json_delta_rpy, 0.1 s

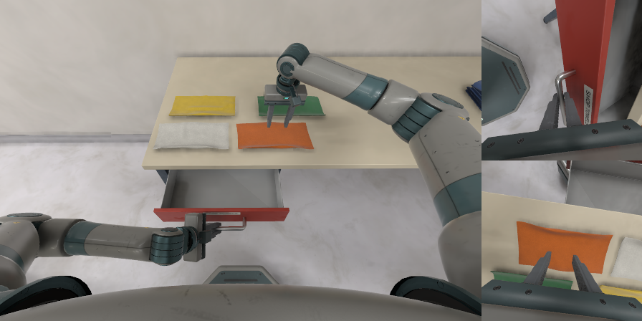R 681 -141 883, 10 0 -99, 0 100 0, 54. L 338 85 701, 40 -35 -85, 90 1 43, 14. Base. Head 0 55. Camera 128 -1 1430, 57 0 -82, 0 -100 0

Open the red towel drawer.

{"left": {"position": {"x": -1.6, "y": 0.0, "z": 0.0}, "grip": 0.06}}
